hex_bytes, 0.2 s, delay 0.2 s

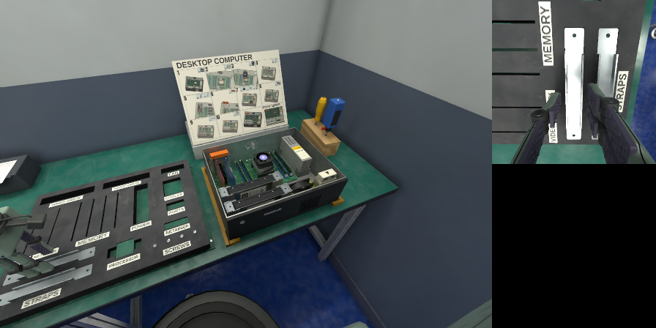R -479 473 173, 0 100 0, 37 0 -93, 36. Base. Camera 513, 0 69 72, 100 0 0

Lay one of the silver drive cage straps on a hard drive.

7FD7F886A800800800B38800800800
